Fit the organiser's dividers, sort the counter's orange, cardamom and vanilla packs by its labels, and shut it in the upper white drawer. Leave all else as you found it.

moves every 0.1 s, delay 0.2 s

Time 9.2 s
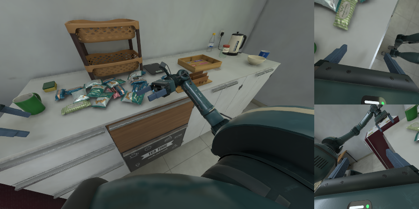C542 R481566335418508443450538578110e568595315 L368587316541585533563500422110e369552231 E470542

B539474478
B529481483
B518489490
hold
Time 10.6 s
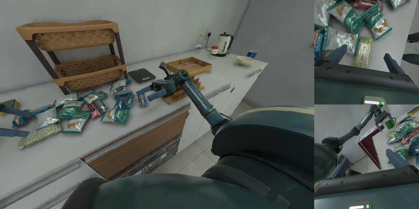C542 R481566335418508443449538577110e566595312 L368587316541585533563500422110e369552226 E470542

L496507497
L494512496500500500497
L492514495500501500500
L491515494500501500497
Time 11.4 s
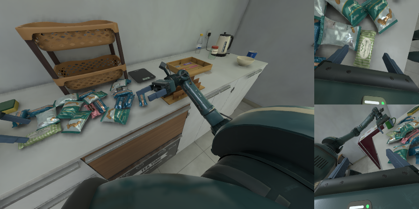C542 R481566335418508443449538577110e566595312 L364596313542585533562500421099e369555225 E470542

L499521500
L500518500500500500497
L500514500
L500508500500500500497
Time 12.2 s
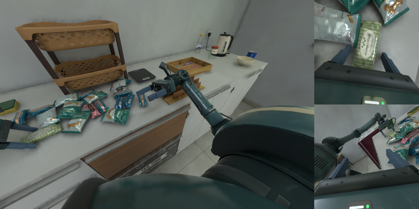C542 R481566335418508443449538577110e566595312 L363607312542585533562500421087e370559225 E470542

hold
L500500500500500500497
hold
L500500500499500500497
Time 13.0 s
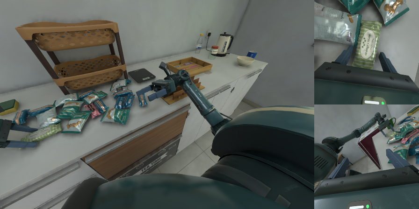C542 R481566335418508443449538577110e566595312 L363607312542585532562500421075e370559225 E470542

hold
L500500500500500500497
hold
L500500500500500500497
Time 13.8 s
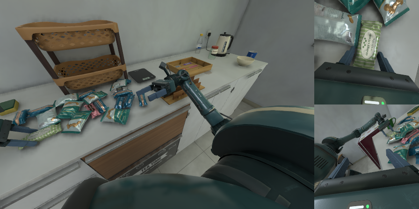C542 R481566335418508443449538577110e566595312 L363607312542585533562500421063e370559225 E470542

hold
L500500500500500500497
hold
L500500500500500500497
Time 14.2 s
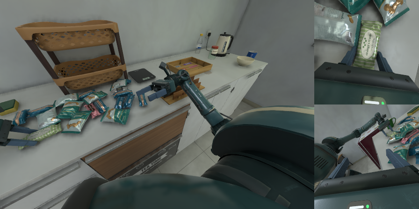C542 R481566335418508443449538577110e566595312 L363607312542585533562500421057e370559225 E470542

hold
L500500500500500500497
hold
hold
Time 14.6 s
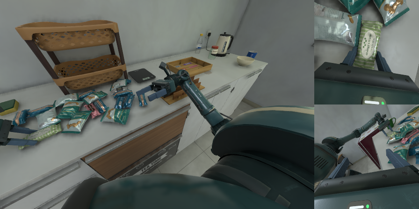C542 R481566335418508443449538577110e566595312 L363607312542585533562500421053e370559225 E470542

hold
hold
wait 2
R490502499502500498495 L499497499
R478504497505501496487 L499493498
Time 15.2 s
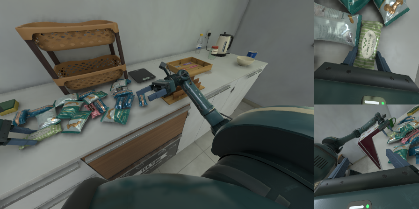C542 R481566335418508443449538577110e566595312 L363607312542585533562500421053e370559225 E470542

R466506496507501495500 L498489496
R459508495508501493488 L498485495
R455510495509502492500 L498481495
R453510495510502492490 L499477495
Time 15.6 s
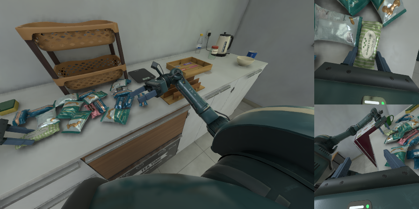C542 R470568334419517444452535581093e562594315 L363603311542585533562500421053e370558224 E470542

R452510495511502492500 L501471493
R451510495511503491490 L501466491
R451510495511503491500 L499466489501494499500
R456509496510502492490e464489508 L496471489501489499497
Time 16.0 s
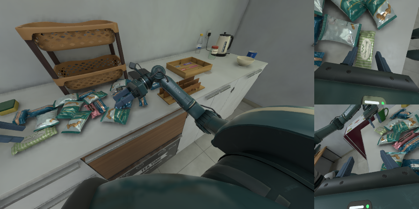C542 R451572332420534450458528586074e550591321 L362593308541585533562500421051e368554222 E470542

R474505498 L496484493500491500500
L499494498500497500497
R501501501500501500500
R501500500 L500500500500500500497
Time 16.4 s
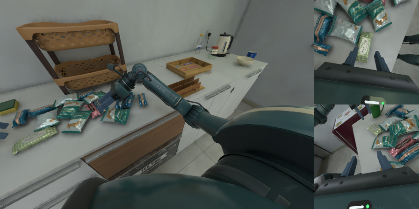C542 R436575330423546456462522590060e537586325 L361583305538585538570500429045e367551215 E470542

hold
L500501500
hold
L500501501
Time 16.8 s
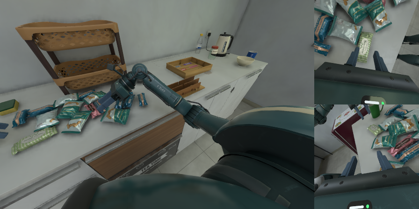C542 R436575330423546457463522590060e537586325 L361583305538585538570500429042e367550215 E470542

L501504502
L502508503500501500508
L504511505
L504512506500502500510
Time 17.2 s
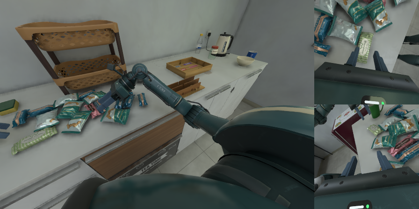C542 R436575330423546457463522590060e537586325 L362585306538585537570500428046e367551215 E470542

L504514506
L504515506500502500505
L504515506
L504514507500501500506
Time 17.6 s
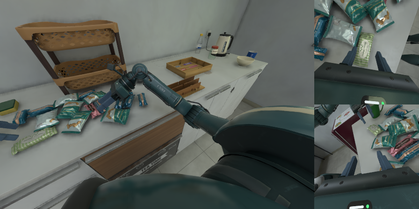C542 R436575330423546457463522590060e537586325 L363590308539585537568500427060e367553217 E470542

L504514506499501500500
L504516505499502500500
L502518503
L501519501
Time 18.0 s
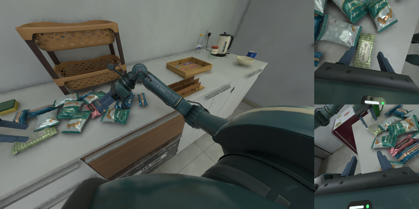C542 R436575330423546457463522590060e537586325 L365596310540585535567500426067e368555220 E470542

L500519500
L500517500
L500514500
L500510500
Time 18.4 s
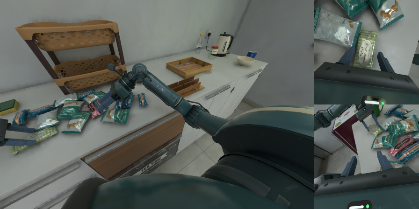C542 R436575330423546457463522590060e537586325 L365604311540585535566500425067e369559221 E470542

hold
hold
L500500500500500500497
hold
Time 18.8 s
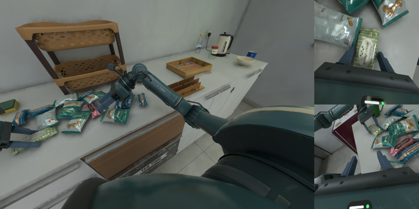C542 R436575330423546457463522590060e537586325 L366607311540585535566500425067e369560221 E470542

L500500500500500500497
hold
L500500500500500500497
hold
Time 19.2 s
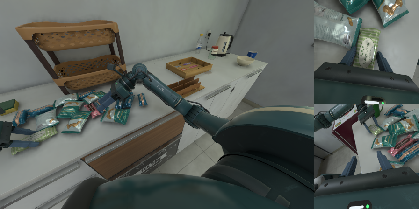C542 R436575330423546457463522590060e537586325 L366607311540585535566500425061e369560221 E470542

L500500500500500500497
hold
L500500500500500500497
hold
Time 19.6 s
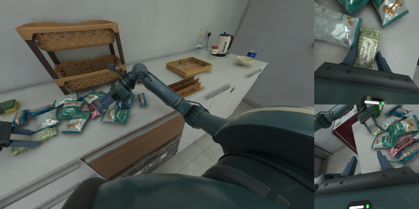C542 R436575330423546457463522590060e537586325 L366607311540585535566500425055e369560221 E470542

L500500500500500500497
hold
hold
hold
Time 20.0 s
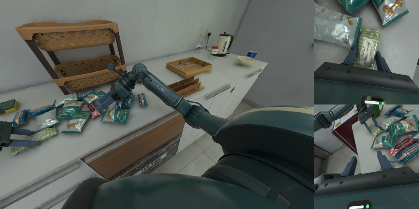C542 R436575330423546457463522590060e537586325 L366607311540585535566500425052e369560221 E470542

hold
R495501499501500499469 L499497499
R490502499502500498500 L499493498
R485503498503501498500 L499489496
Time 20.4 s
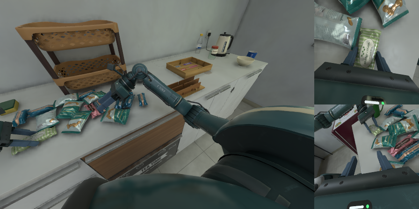C542 R436575330423546457463522590060e537586325 L366607311540585535566500425052e369560221 E470542

R483504498504501497500 L499486495
R480504498505501496500 L500481495
R477504498505501496500 L501477495
R475505498505501496500 L502473493
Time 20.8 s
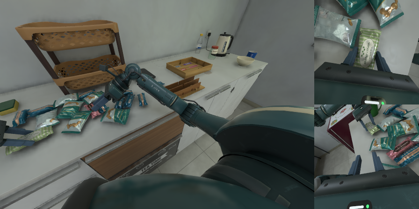C542 R430576330424551460464519591029e533584326 L365602309540585535566500425052e369558219 E470542

R474505498506501495500 L502469492500499500500
R474505497506501495500 L499466490501495500500
R474505497506501496500 L495467488501490500500
R474505498506501496500 L490471487501483499500
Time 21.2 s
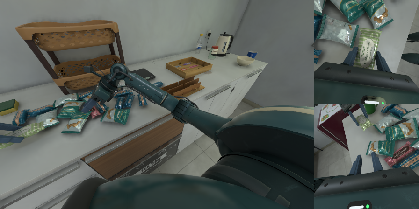C542 R418579329428560466467514593029e521578326 L365588306539585537568500427052e367553215 E470542

R473505498506501495500 L485474487502477499500
R473505498506502495500 L482475486502474499500
R474505498506502495500 L482476485502474499500
R475505498506501496500 L483476486502475499500
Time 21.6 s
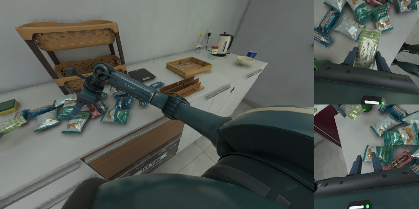C542 R408581328432567471469509595029e513574326 L361578301528584547585501447052e366550206 E470542

R476504498505501496500 L482477486502475499500
R479504498505501496500 L482477485502475499500
R482503498504501497500 L483478485502477499500
R485502499503501498500 L487482488501481499500
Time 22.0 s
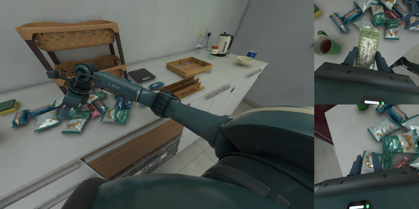C542 R397583327436573478471504596029e502567323 L353568295510582556598501482052e366546196 E470542

R488502500503501498500 L490486492501485499500
L495492496501492499500
R498500500 L498498498500497500500
hold
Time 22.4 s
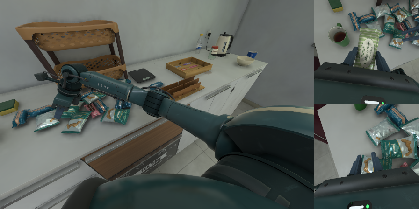C542 R391584327438577482472500596029e495563320 L348561291496581559600500507052e367543190 E470542

L500500500
hold
hold
hold
hold
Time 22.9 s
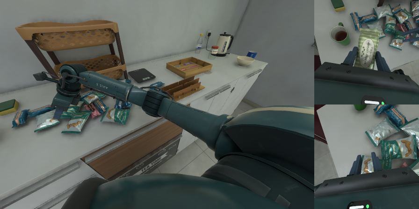C542 R391584327438577482472500596029e495562319 L347561290495581558600500508052e367543190 E470542

hold
hold
hold
hold
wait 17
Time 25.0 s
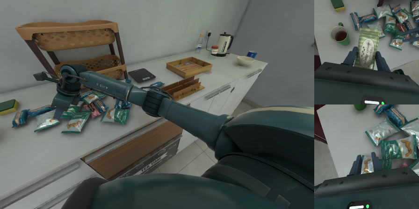C542 R391584327438577482472500596029e495562319 L347561290495581558600500508052e367543190 E470542

hold
hold
hold
hold
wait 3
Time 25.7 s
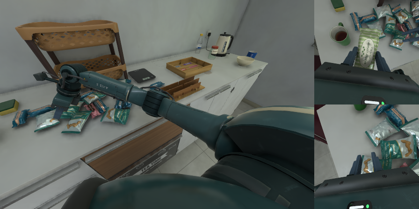C542 R391584327438577482472500596029e495562319 L347561290495581558600500508052e367543190 E470542

hold
hold
hold
hold
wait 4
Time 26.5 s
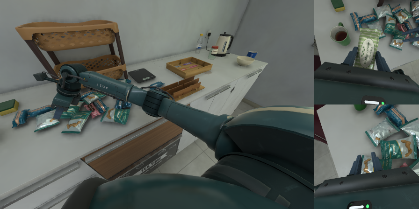C542 R391584327438577482472500596029e495562319 L347561290495581558600500508052e367543190 E470542

B500499500
B500497501
B500495501
B500494501
B499492502
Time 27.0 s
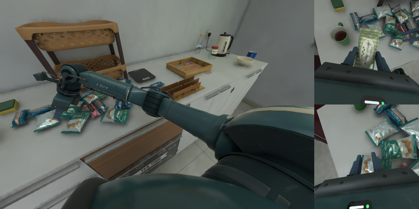C542 R391584327438577482472500596029e495562320 L347561290495581558600500508052e367543190 E470542

B499490503
B499488503
B500487503
B499485503
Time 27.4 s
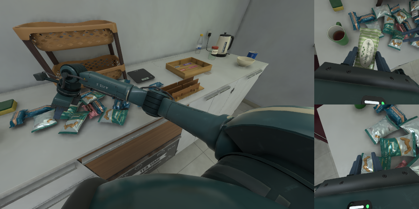C542 R391584327438577482472500596029e495562320 L347561290495581559600500508052e367543190 E470542

B499484503
B499482504
B499480505
B499479505
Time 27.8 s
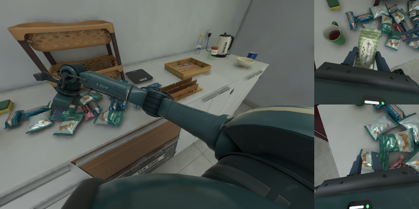C542 R391584327438577482472500596029e494562319 L347561290495581559600500508052e366543190 E470542

B499477505
B499476505
B499474506
B499473506
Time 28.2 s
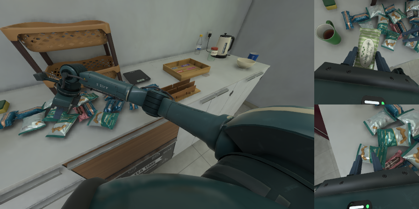C542 R391584327438577482472500596029e494562319 L347561290495581559600500508052e366543189 E470542

B498472507
B498471507
B498469507
B499468507
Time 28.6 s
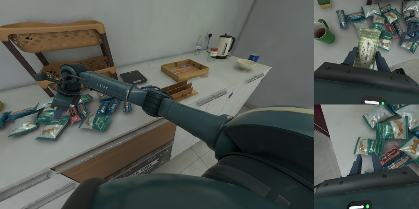C542 R391584327438577482472500596029e495562320 L347561290495581559600500508052e367543190 E470542

B499467507
B499466508
B498464508
B498463508
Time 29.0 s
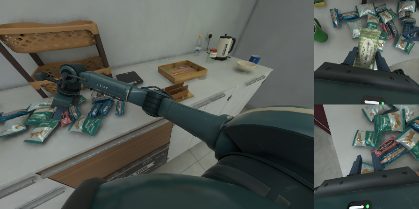C542 R391584327438577482472500596029e495562319 L347561290495581558600500508052e367543190 E470542

B498463508
B498462509
B498462509
B498461509
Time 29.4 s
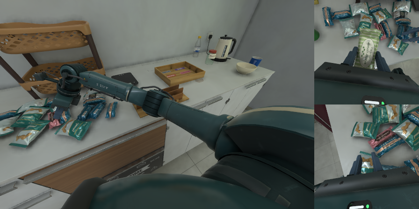C542 R391584327438577482472500596029e495562319 L347561290495581559600500508052e367543190 E470542

B498460509
B498459509
B498459509
B498459509
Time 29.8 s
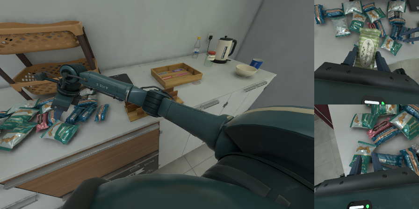C542 R391584327438577482472500596029e493562319 L347561290495581559600500508052e365543189 E470542

B499458510
B499458510
B498458510
B498458509
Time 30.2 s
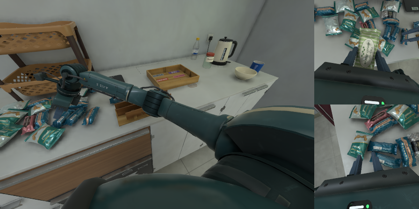C542 R391584327438577482472500596029e495562319 L347561290495581559600500508052e367543190 E470542

B498458509
B498458510
B498458510
B498458510
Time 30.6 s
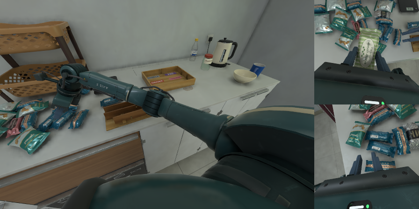C542 R391584327438577482472500596029e493562318 L347561290495581558600500508052e365543189 E470542

B498458509
B498458509
B498459509
B498460509
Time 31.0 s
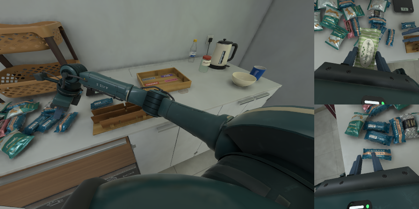C542 R391584327438577482472500596029e493562318 L347561290495581559600500508052e365543189 E470542

B498460509
B498460509
B498461509
B498462509
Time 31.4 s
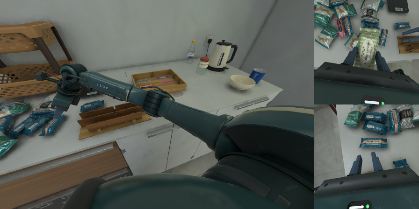C542 R391584327438577482472500596029e493562319 L347561290495581559600500508052e365543189 E470542

B498463509
B499464508
B499465508
B498466508
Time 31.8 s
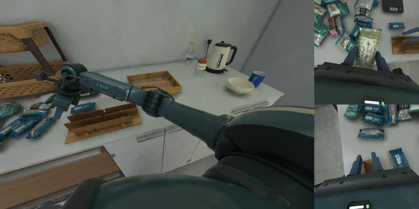C542 R391584327438577482472500596029e494562319 L347561290495581559600500508052e365543189 E470542

B498467508
B498468507
B499469507
B499470506
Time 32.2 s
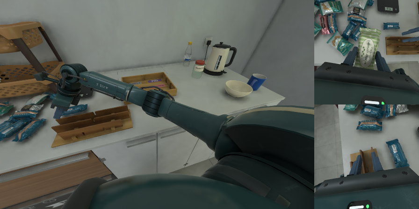C542 R391583327438577482472500596029e494562319 L347561290495581559600500508052e365543189 E470542

B499472506
B498473506
B498475506
B499476506
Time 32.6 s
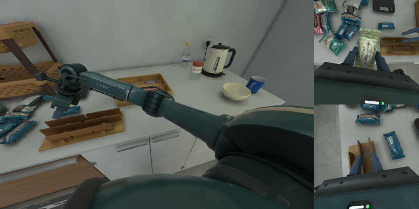C542 R391584327438577482472500596029e494562319 L347561290495581558600500508052e366543189 E470542

B499477505
B499479505
B499480504
B499482504
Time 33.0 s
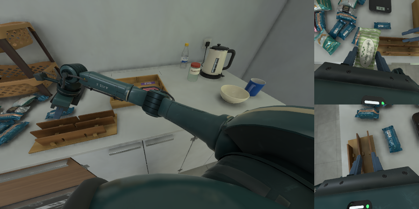C542 R391584327438577482472500596029e494562319 L347561290495581558600500508052e366543189 E470542

B499484504
B499485504
B500487503
B500489502
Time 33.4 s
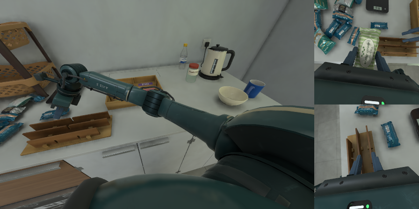C542 R391584327438577482472500596029e495562320 L347561290495581558600500508052e367543190 E470542

B500490502
B499492502
B499494502
B500496501
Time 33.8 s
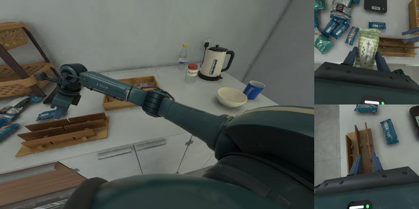C542 R391584327438577482472500596029e495562319 L347561290495581558600500508052e367543190 E470542

B500497500
hold
hold
hold
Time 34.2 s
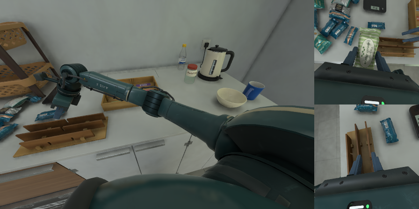C542 R391584327438577482472500596029e495562319 L347561290495581558600500508052e367543190 E470542

hold
hold
hold
hold
hold
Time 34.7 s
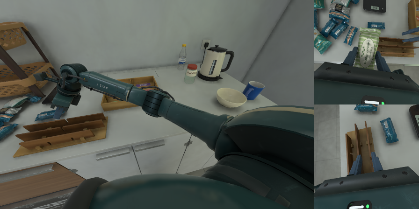C542 R391584327438577482472500596029e495562319 L347561290495581558600500508052e367543190 E470542

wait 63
R501508503500501500500
R502516505500503500500
R503523506500504500500
R502524505501503500500
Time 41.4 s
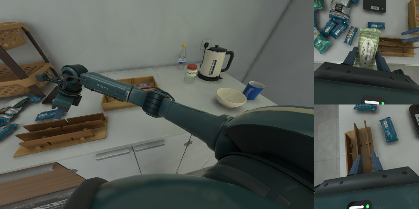C542 R391586328438577483473500596029e495563320 L347561290495581558600500508052e367543190 E470542

R501523503
R500521501
R501517500
R500513500
